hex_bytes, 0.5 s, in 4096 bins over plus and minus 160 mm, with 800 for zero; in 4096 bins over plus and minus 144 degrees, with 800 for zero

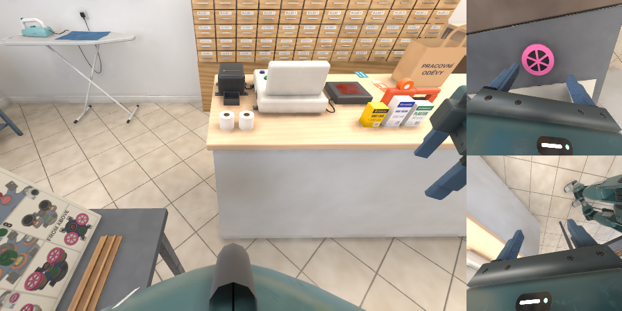R 328 253 223, -1 100 0, -41 -1 -91, 88. L -666 495 162, 0 100 0, 37 0 93, 95. Base. Head 0 45. Camera 569, 0 70 71, 100 0 0

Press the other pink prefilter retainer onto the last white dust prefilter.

80080080080080080033F8027FD89C800800800237800800800800800
